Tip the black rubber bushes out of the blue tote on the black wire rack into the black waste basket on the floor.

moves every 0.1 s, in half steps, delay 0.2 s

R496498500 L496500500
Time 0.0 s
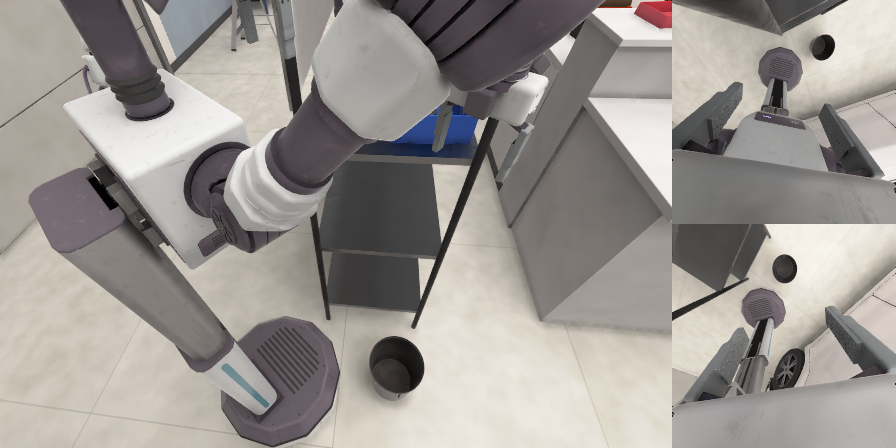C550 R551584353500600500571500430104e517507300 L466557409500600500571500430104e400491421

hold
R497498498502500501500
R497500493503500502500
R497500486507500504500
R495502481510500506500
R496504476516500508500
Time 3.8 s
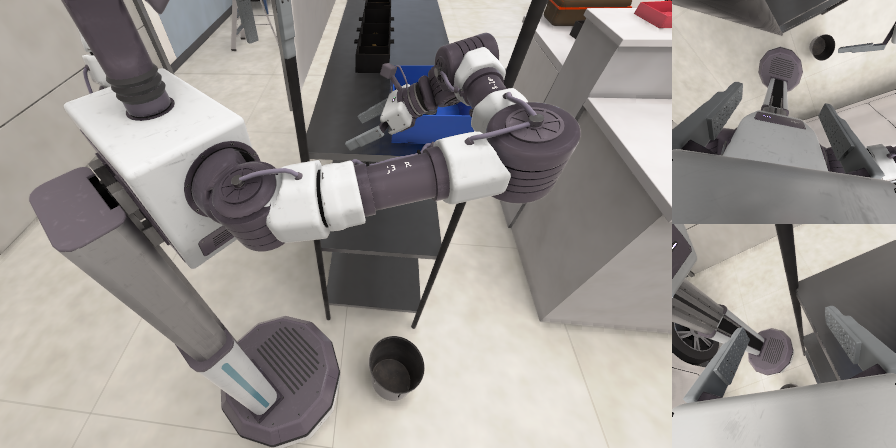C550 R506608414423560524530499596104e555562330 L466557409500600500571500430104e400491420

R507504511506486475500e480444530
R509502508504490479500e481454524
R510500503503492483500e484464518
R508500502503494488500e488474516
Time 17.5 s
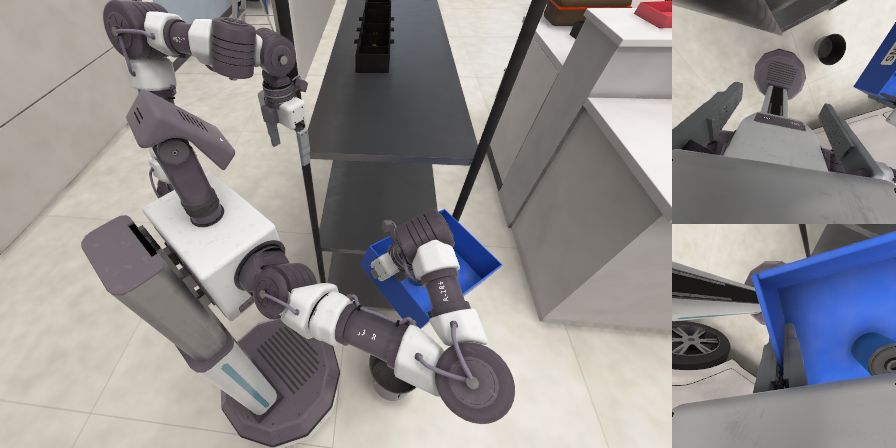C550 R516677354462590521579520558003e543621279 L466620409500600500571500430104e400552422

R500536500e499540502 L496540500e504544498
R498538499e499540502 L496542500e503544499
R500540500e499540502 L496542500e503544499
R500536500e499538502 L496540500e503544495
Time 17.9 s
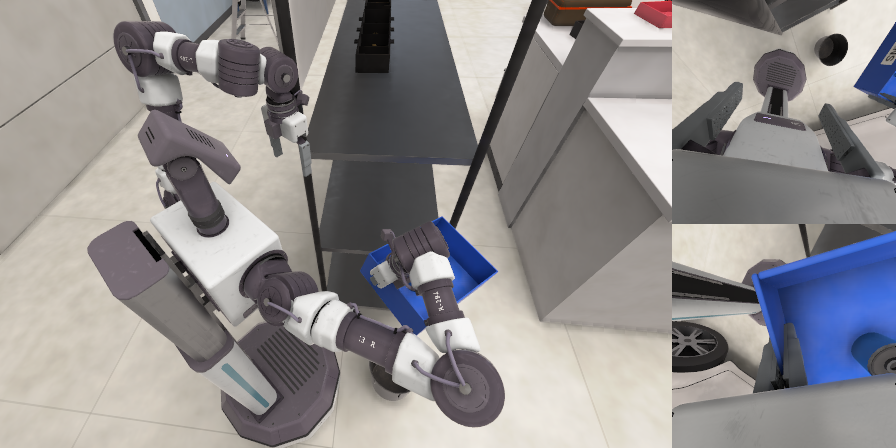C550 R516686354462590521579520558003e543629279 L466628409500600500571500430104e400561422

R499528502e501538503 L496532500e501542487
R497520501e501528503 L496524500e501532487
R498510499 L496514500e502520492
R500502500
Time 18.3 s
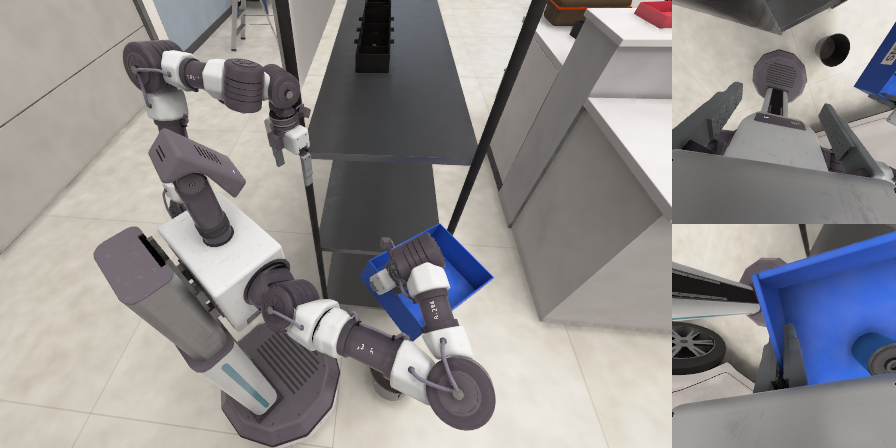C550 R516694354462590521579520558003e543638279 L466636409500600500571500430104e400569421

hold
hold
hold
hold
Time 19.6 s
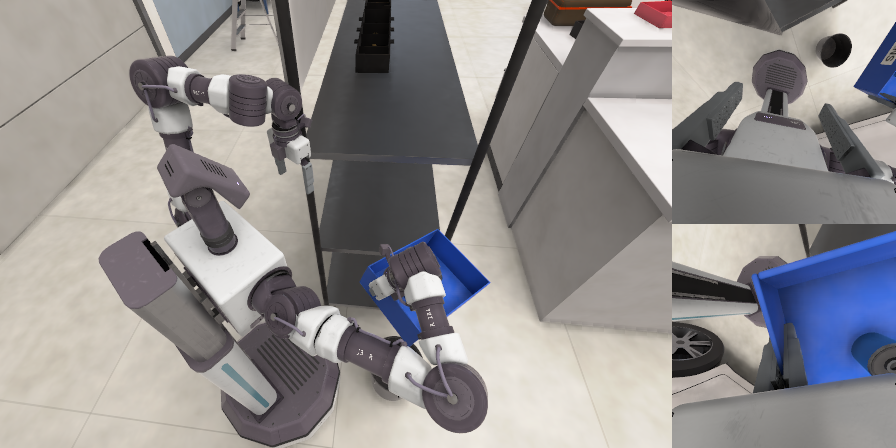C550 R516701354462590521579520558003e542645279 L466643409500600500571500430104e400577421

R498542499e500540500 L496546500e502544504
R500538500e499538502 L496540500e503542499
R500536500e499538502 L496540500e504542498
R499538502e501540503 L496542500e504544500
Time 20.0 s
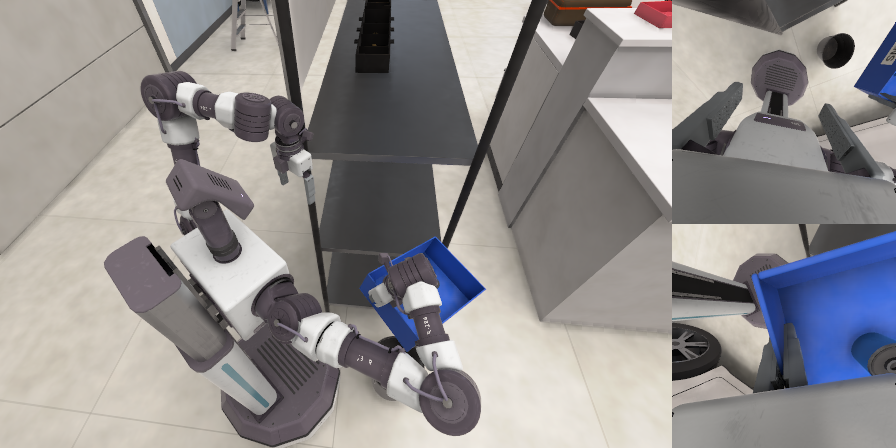C550 R516711354462590521579520558003e543655279 L466653409499600500571500430104e400586423

R499538502e501540503 L497542501e504544498
R500538500e500542500 L497542501e503544499
R500536500e500540500 L497540498e504542498
R498538499e500540500 L497540498e503542499
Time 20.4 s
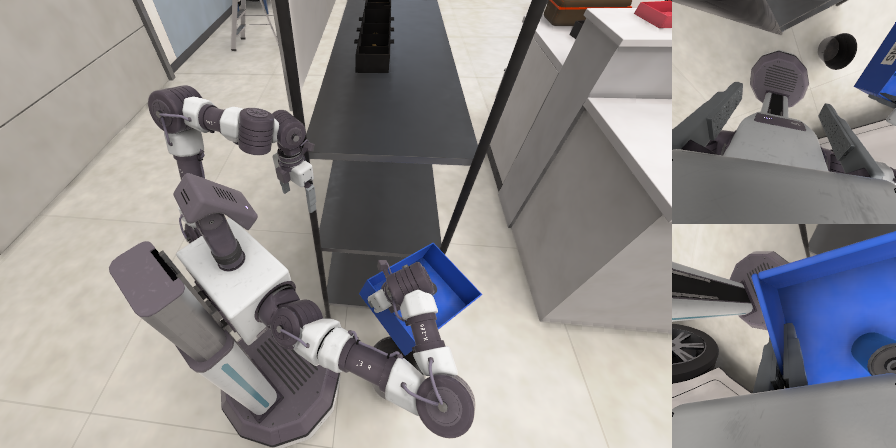C550 R516720354462590521579520558003e543663279 L466662409500600500571500430104e400595423

R500536500e499538502 L496540500e503542499
R500536500e499538502 L497540501e503542499
R500536500e499538502 L497542501e503542499
R500538500e500538500 L497540501e503542499
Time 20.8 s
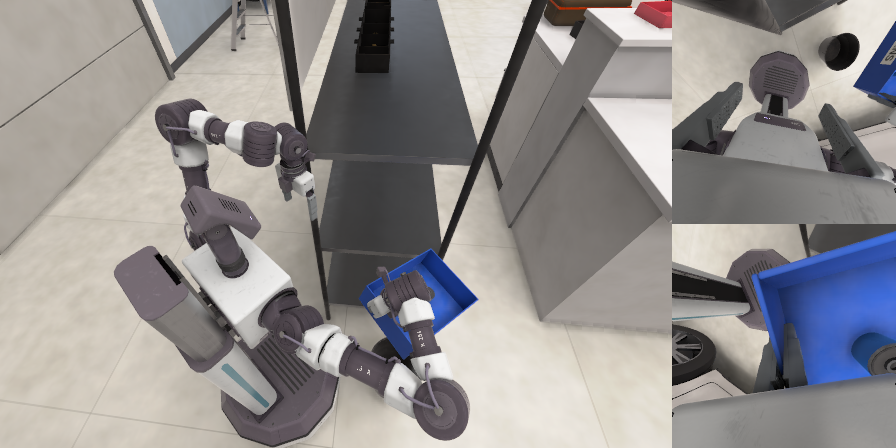C550 R516727354462590521579520558003e543672279 L466669409500600500571500430104e400603422

R500538500e500540500 L496542500e503544499
R500538500e499540502 L496540500e503544499
R500538500e499540502 L496542500e503544499
R500538500e499540502 L496540500e503544499
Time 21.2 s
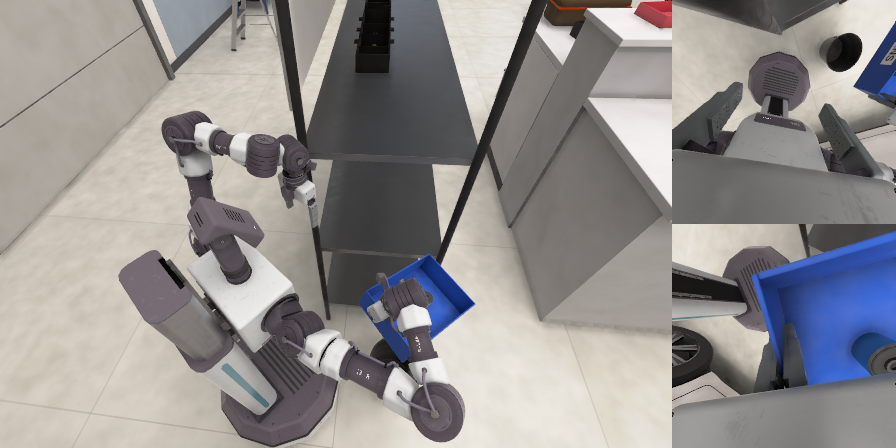C550 R516737354462590521579520558003e543680279 L466679409500600500571500430104e400611422

R500536500e499540502 L497540501e502544497
R500538500e499542502 L497542501e503544499
R500538500e499540502 L497542501e503544499
R500540500e500540500 L496544500e503544502
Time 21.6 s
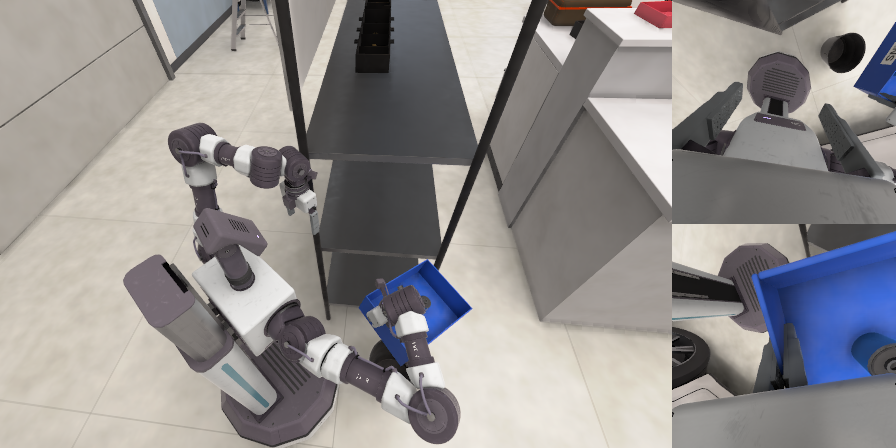C550 R516745354462590521579520558003e543688279 L466687409500600500571500430104e400620422

R500536500e499540502 L497542498e503544499
R500538500e499540502 L497542498e502544497
R500540500e500542500 L497542501e503544499
R500540500e500540500 L497542501e503544499
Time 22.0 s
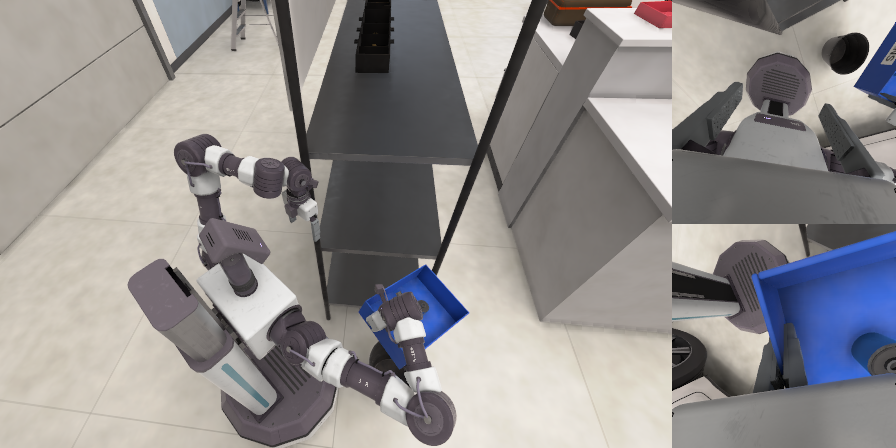C550 R516753354462590521579520558003e543697279 L466695409500600500571500430104e400629423

R500538500e500540500 L497542501e503544499
R502536501e499540502 L496542500e504544498
R500540500e501544503 L496544500e503546499
R500540500e500542500 L497544501e503546499
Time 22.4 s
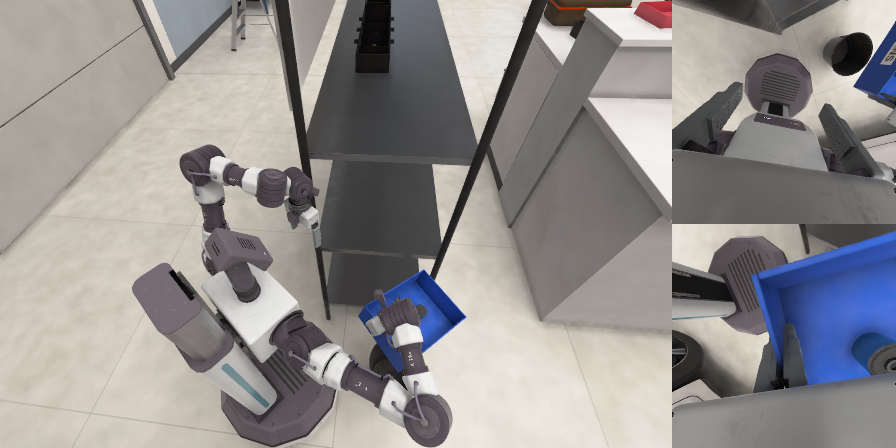C550 R516762354462590521579520558003e543706279 L466704409500600500571500430104e400637422

R501540498e500542500 L498542499e502544497
R503534499e499538502 L498536499e501542494
R500526500e499534502 L496528500e501540487
R500516500e499524502 L497520501e502530489
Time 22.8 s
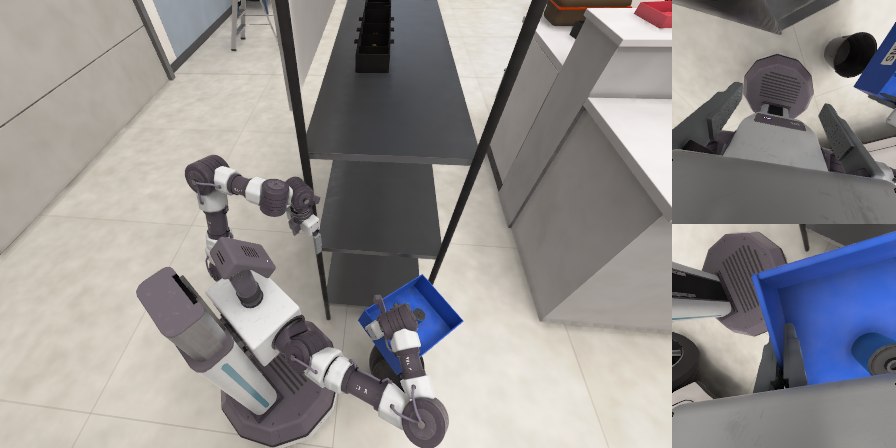C550 R516770354462590521579520558003e543715279 L466712409500600500571500430104e400646422

R500508500 L497512501e501516494
hold
hold
hold
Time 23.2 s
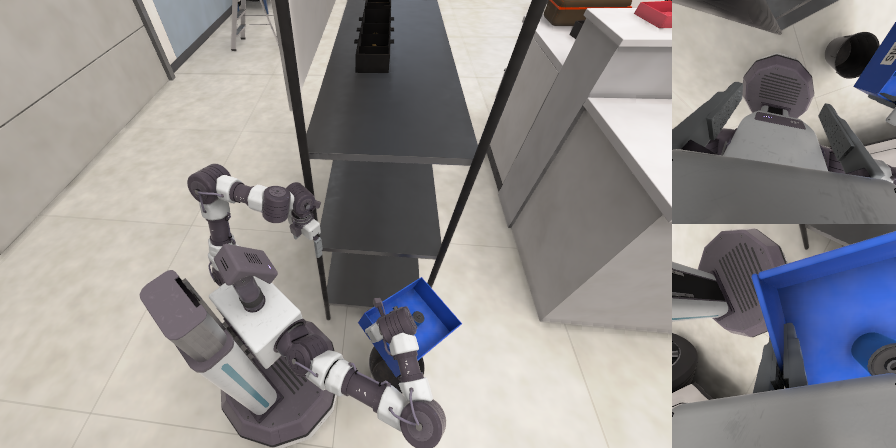C550 R516776354462590521579520558003e542720279 L466718409500600500571500430104e400652420

R496492495502504501500
R491486492504508509500
R485482491507514519500
R479482492509518524500
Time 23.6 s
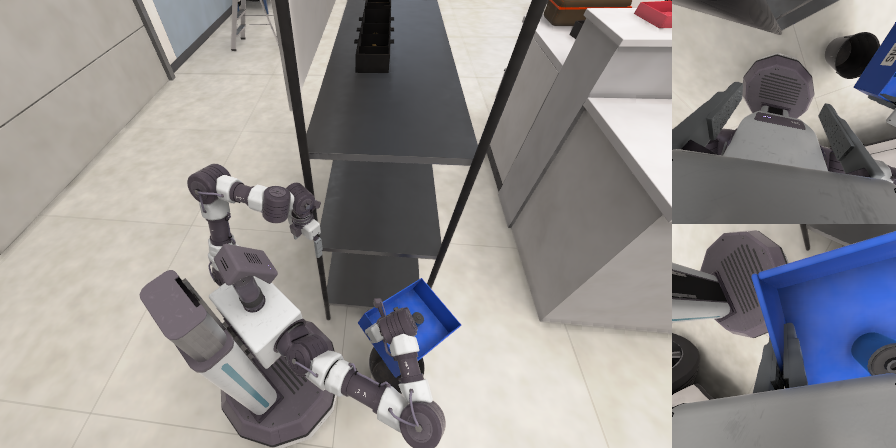C550 R515775354459589522579522557003e542721278 L466718409500600500571500430104e399652420

R475482499509518527500
R473482507511518528500
R474484512513520529500
R476488516513520529500
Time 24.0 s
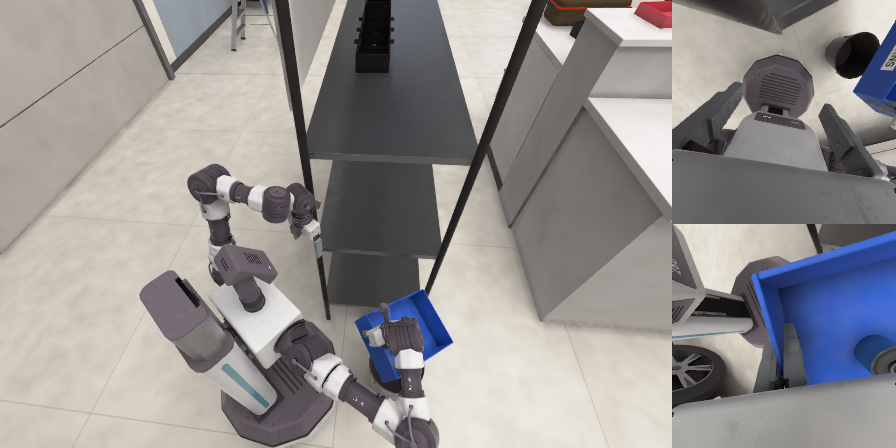C550 R511772353445577531579537549003e539729271 L466718409500600500571500430104e400652420

R477490519512520526500
R477490523513518524500
R479492523514520523500
R482494522516520524500e465552469
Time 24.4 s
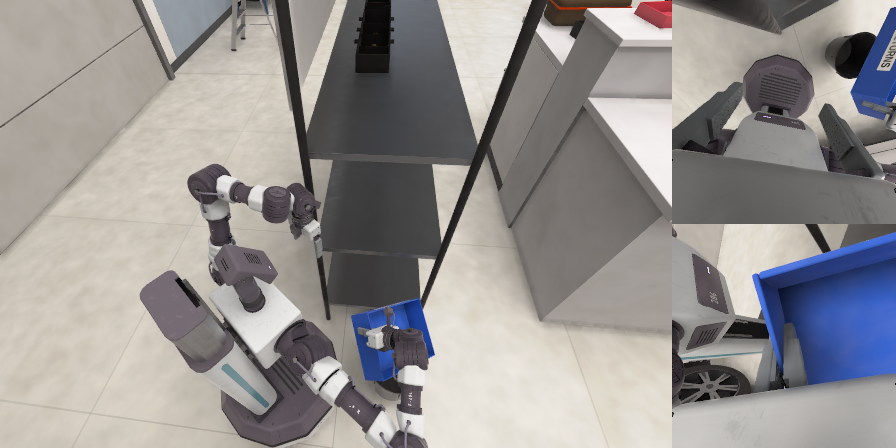C550 R506771355434561544575551543003e534738264 L466718409500600500571500430104e400652420

R488496520518520525500e459554471
R491496518519520523500e459548471
R494496513519520523500e455544470
R499496509519520523500
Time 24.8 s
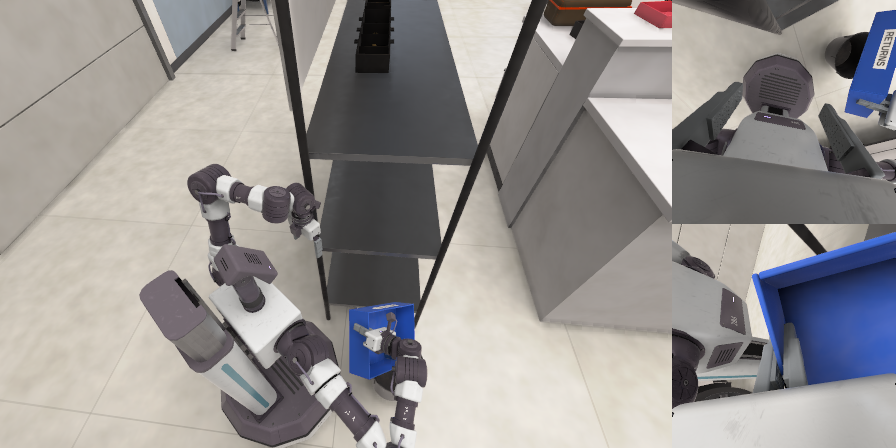C550 R503770360429540558568562540003e527748258 L466718409500600500571500430104e400652420

R505498503520520524500
R511500497521520522500
R520500486521518522500
R531496477523516523500e447544484
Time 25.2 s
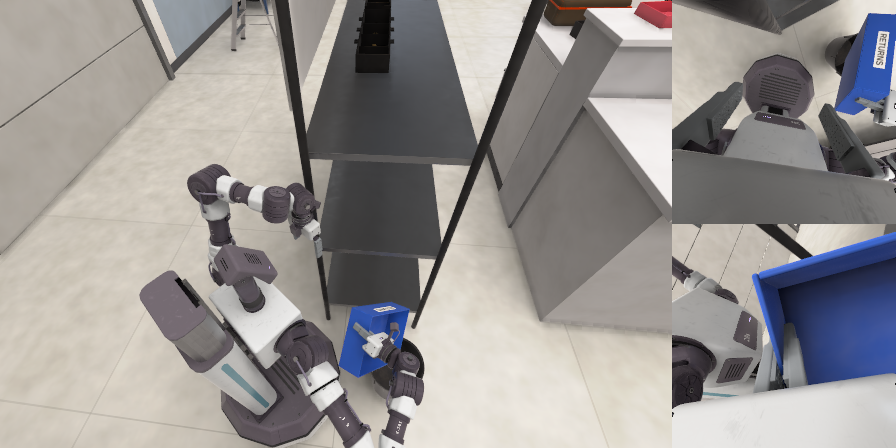C550 R503769362433514573558570541003e517757252 L466718409500600500571500430104e400652420

R546492463525514525500e446546488
R557488453524512526500
R565488443527512526500
R567490440527512526500
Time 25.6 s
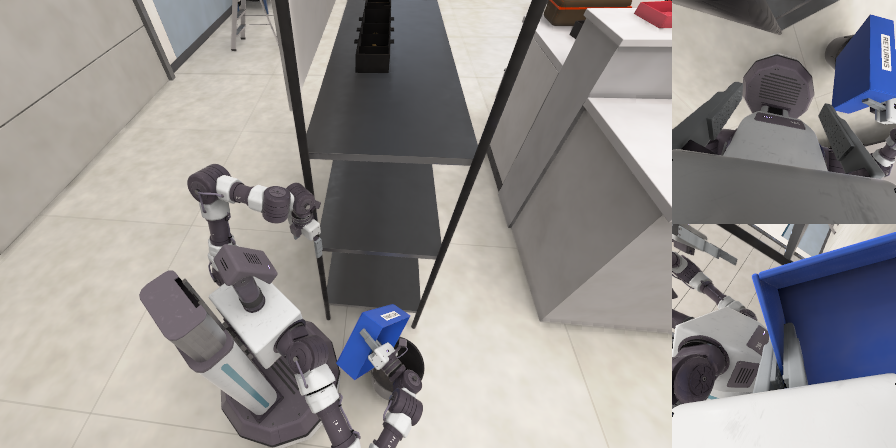C550 R511769356441489580549574547003e506766249 L466718409500600500571500430104e400652420

R565494436529512525500
R561498434529512525500
R559504430532512524500
R555508428533512523500
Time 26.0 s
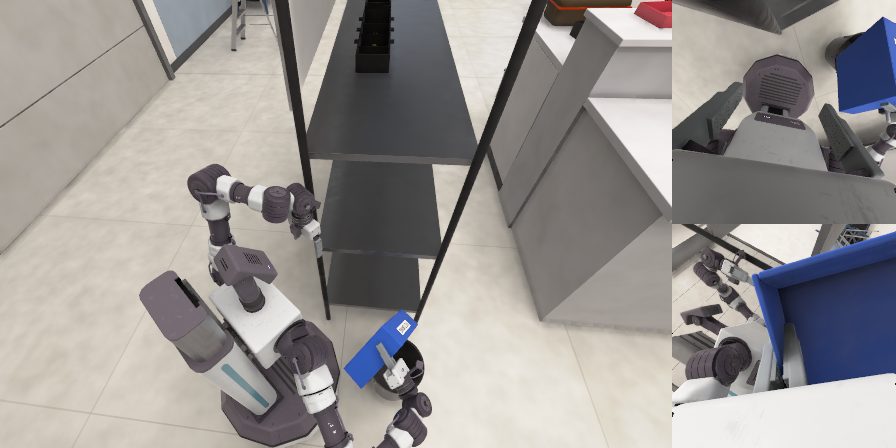C550 R524768344451464580539573556003e499774249 L466718409500600500571500430104e400652421

R552514426535512524500
R549518424535512524500
R544524424535510524500
R540530423538510523500
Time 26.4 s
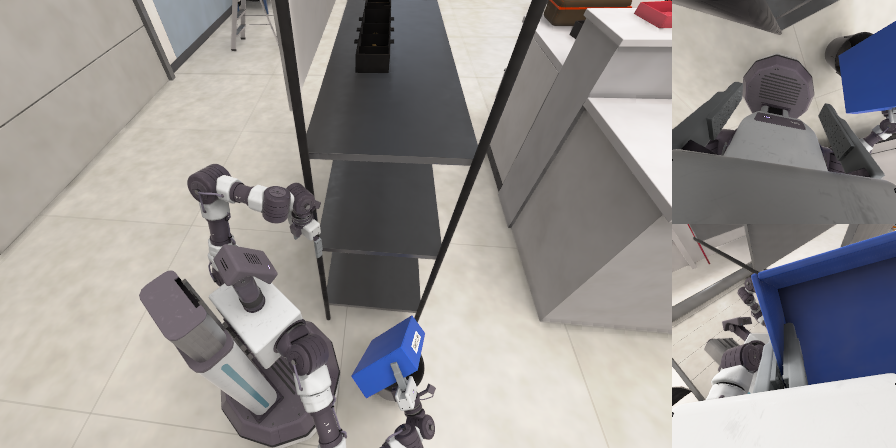C550 R535770331464444575533568566003e492786254 L466718409500600500571500430104e400652421

R534538425538510523500
R530542424539512521500
R524544433535510519500
R517540445530508516500e498532534
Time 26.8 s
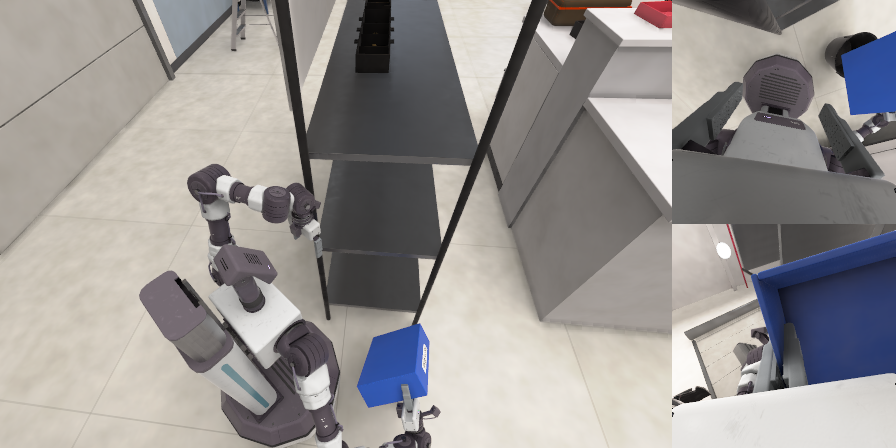C550 R544779314482423561528555579003e488798262 L466718409500600500571500430104e400652421

R511532460522506514500e504516521
R507522469516504508500e504508512
R503510483510502503500e502504508
Re500504504
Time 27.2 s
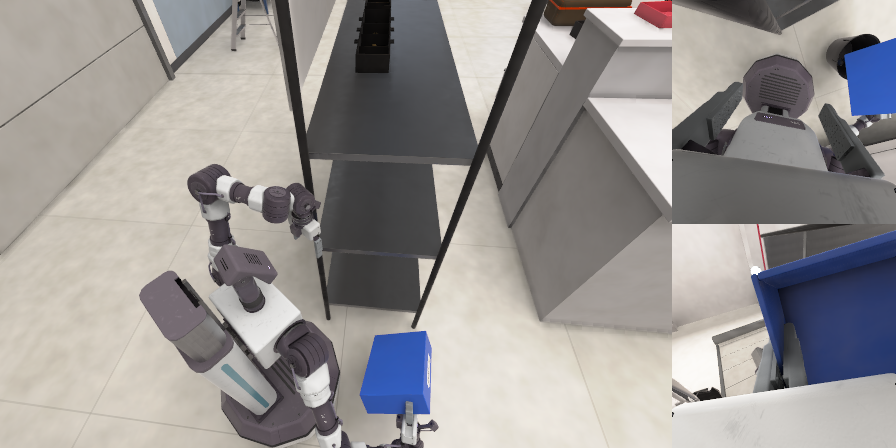C550 R547786304493413548527545585003e488805269 L466718409500600500571500430104e400652420

hold
hold
R500496500504500500500
R498494503503500502500
R493482515497498498500
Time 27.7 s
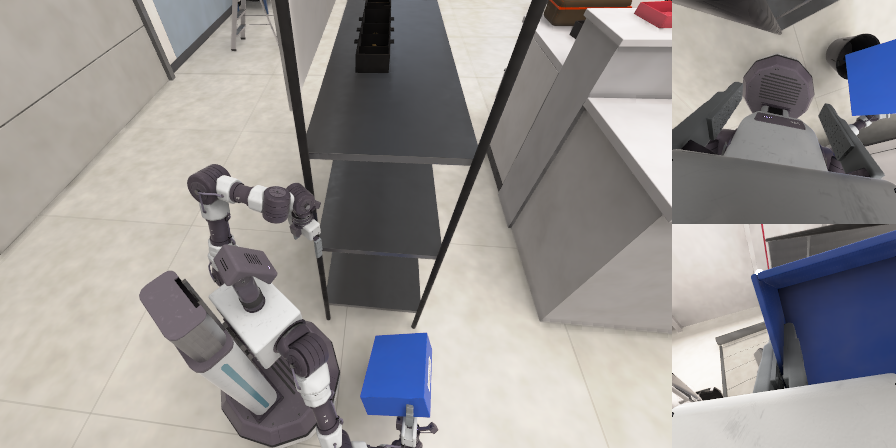C550 R548788302495411545528543586003e488805269 L466718409500600500571500430104e400652420

R488468530488494493500
R483452551480490488500
R477444565474490482500
R470442573470490480500
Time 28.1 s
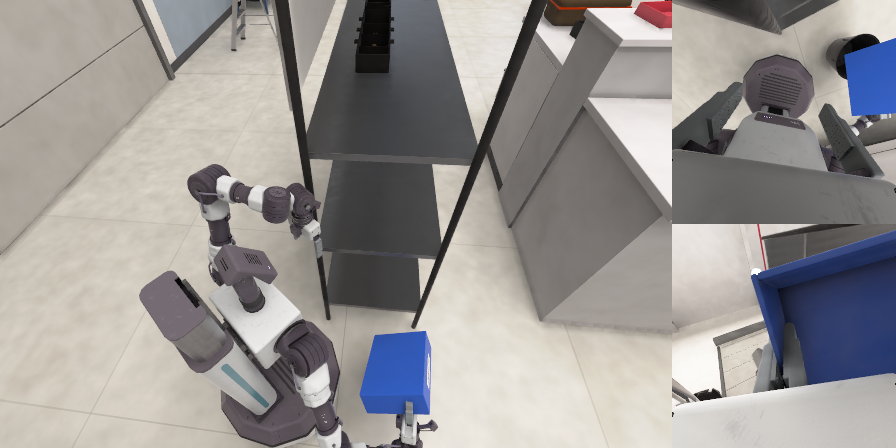C550 R547785305493413549527546585003e488804268 L466718409500600500571500430104e400652420

R463446576470488477500
R458456577470488477500
R455462578471488475500
R449468576472488476500
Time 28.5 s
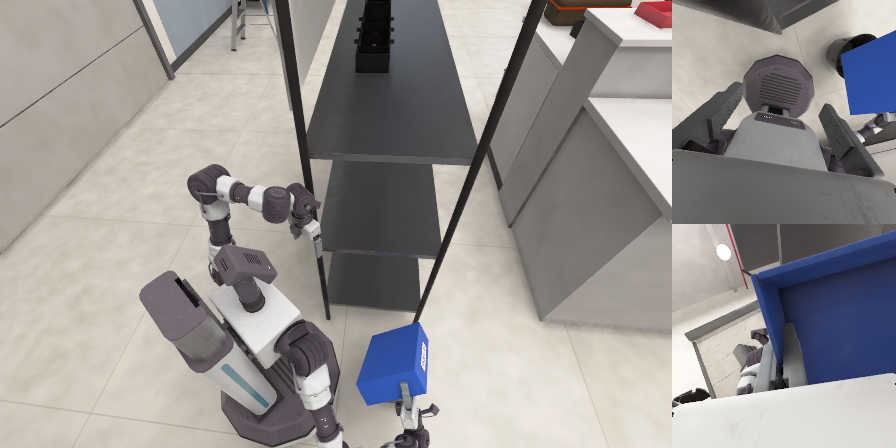C550 R542775319478427565528559576003e489797260 L466718409500600500571500430104e400652420

R445474574472488476500
R441480574471488475500
R439486573472488473500
R434490570472488473500
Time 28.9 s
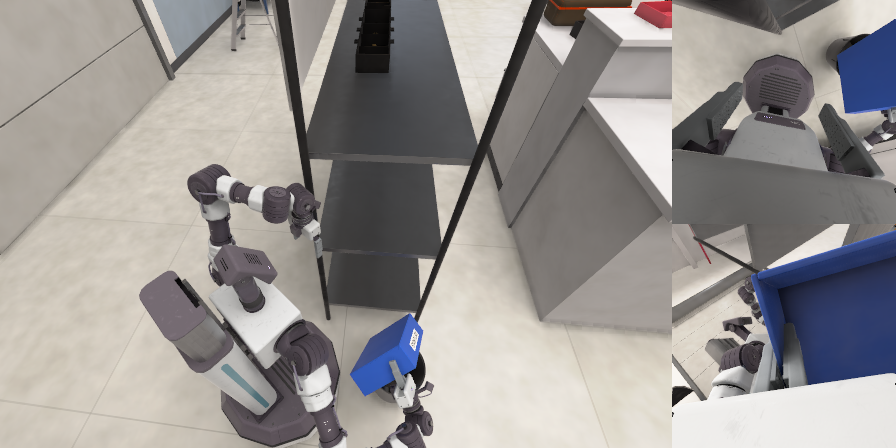C550 R532769335462447575532569565003e493787255 L466718409500600500571500430104e400652420

R432494566473488472500
R429500562473488472500
R431506559475490471500
R434506554475490471500
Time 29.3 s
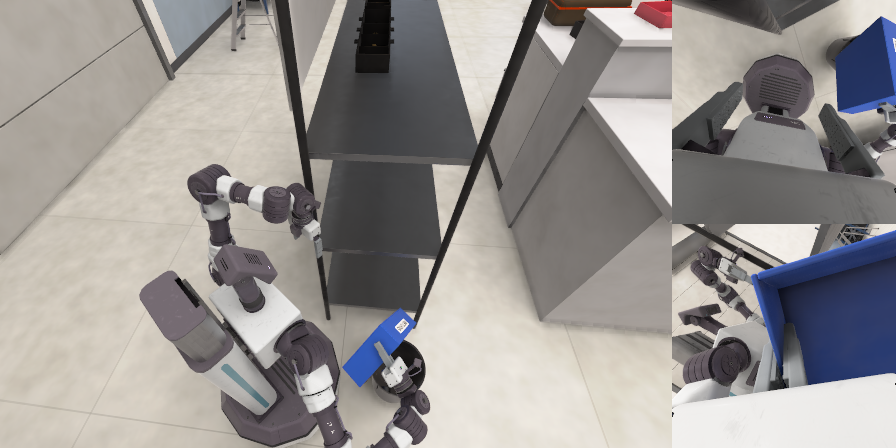C550 R520768349448472580541574553003e499778251 L466718409499600500571500430104e400652420

R444504546475488471500e547464508
R457502532477486469500e558456512
R470498522478484470500e563448515
R479496511479482469500e566442519
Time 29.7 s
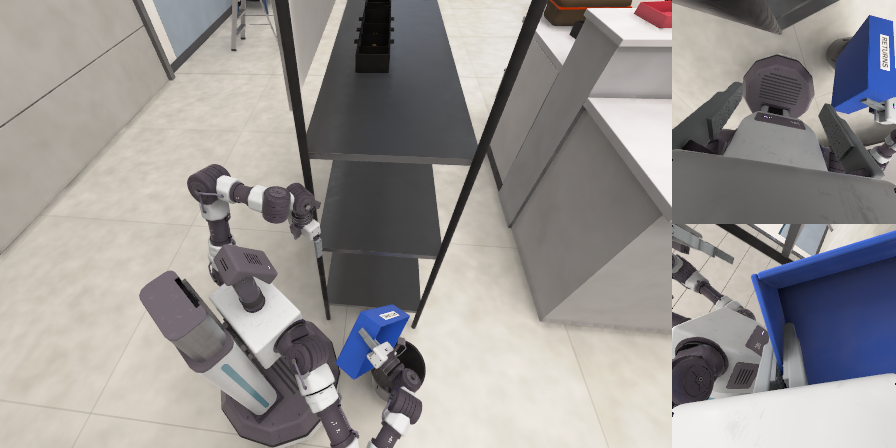C550 R507769359438497579551574543003e507771251 L466718409500600500571500430104e400652420

R487496502481480470500e562440521
R495498492481480470500e558440524
R500500488481480470500
R505498484482480468500
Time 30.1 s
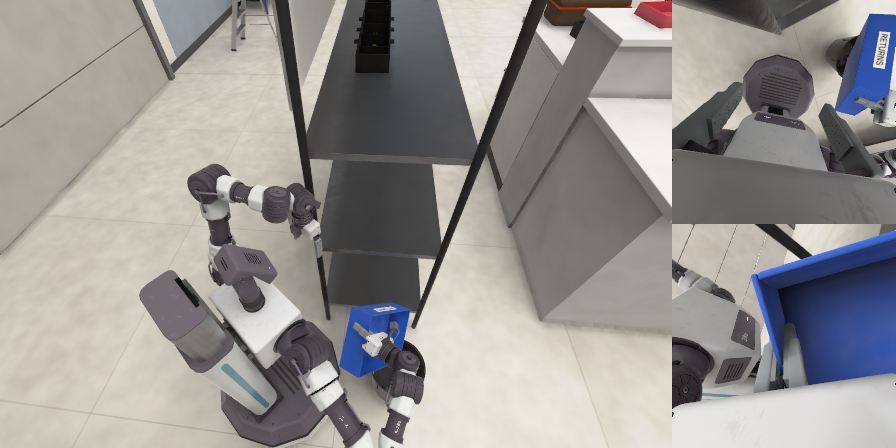C550 R503770362431522569561569539003e519760254 L466718409500600500571500430104e400652421

R508500484485480467500
R512500480485480467500
R515502479486480466500
R520504479487480464500
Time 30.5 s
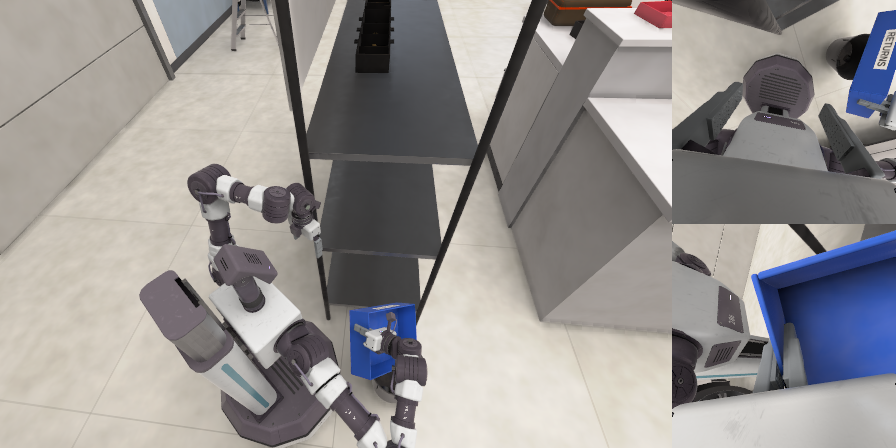C550 R504770359430545555570560539003e529748260 L466718409500600500571500430104e400652421

R521506480489480465500
R523508481489482465500
R524508484489482465500
R525510490490480463500
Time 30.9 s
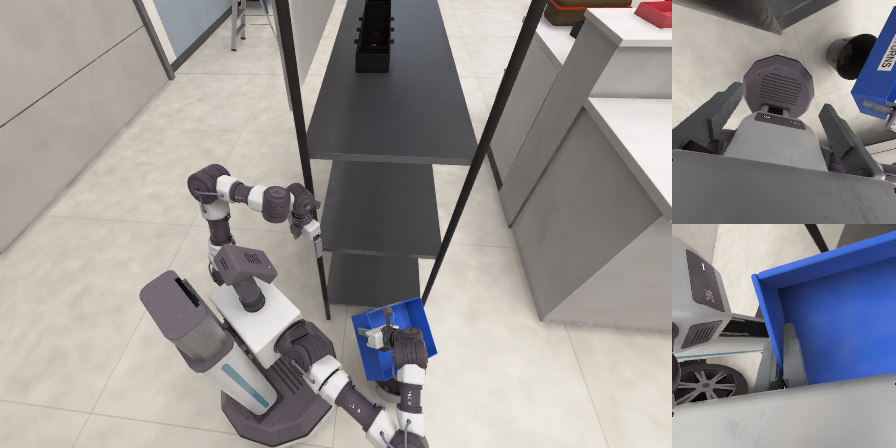C550 R508771355436565541576547544003e535737266 L466718409500600500571500430104e400652421

R526512495492480463500
R522512502493482465500
R519510507495486469500
R513508510496488476500
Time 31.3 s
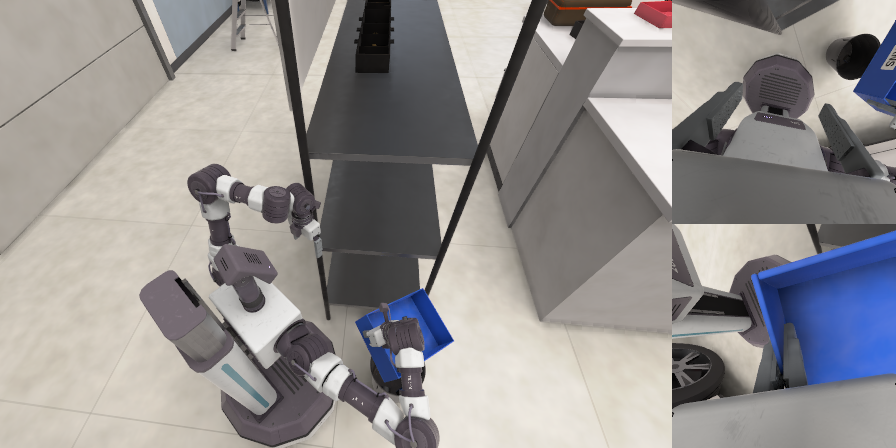C550 R513774353449581528579532552003e539727272 L466718409500600500571500430104e400652420

R509506508499492483500e504470521
R504502505
R502498501501500494500
R500498500
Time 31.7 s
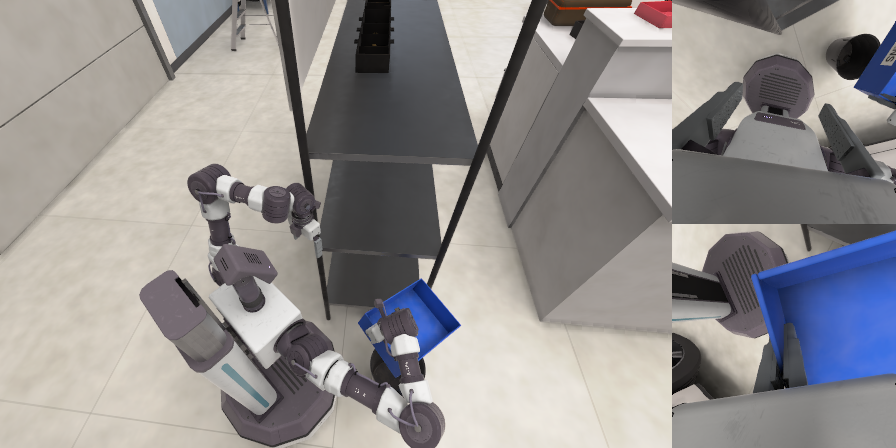C550 R516776354460589521579521558003e542720278 L466718409500600500571500430104e400652420

hold
hold
R499496502500500496500
hold
R498494499 L497494498
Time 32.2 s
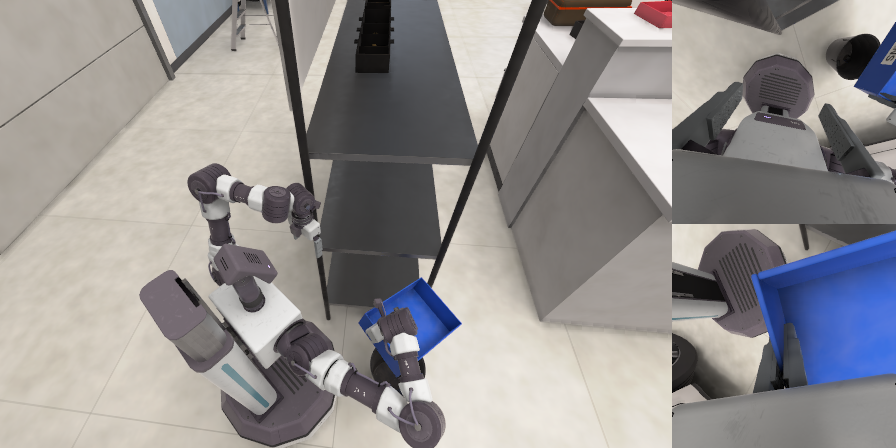C550 R516776354461590522579520558003e542719278 L466718409500600500571500430104e400652421

R498486499e500490500 L497488498e503490499
R500478500e501478503 L498480499e502480501
R500468500e501468503 L497472501e502470504
R500462500e501462503 L496464502e503464502
